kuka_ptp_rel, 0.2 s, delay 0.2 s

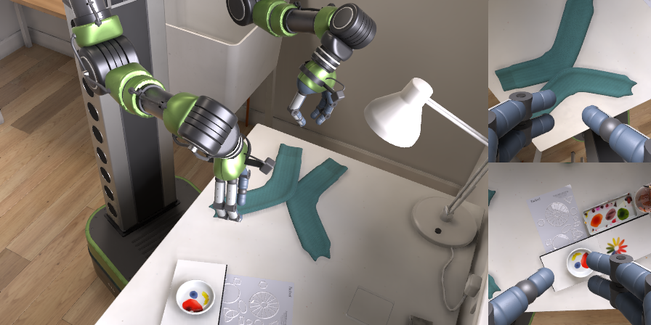R joints 3 21 88 37 -114 70, 604 -189 425, 21 -1 -98, 45 -89 11, 28, tips 0 -22 144, 12 23 146, -12 23 146. L joints -4 12 100 43 -113 97, 509 119 424, 0 0 -100, -26 -97 0, 22, tips 0 19 144, 12 -20 145, -12 -20 145. Torso joints 814. Base. Camera 1078 -647 1191, -51 50 -70, 67 74 5

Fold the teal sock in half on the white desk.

R: PTP_REL {A1 0.00, A2 -0.03, A3 0.06, A4 0.00, A5 -0.01, A6 0.02}
R: GRIP(32.0)
L: PTP_REL {A1 0.00, A2 -0.02, A3 0.05, A4 0.01, A5 -0.01, A6 0.01}
L: GRIP(27.9)
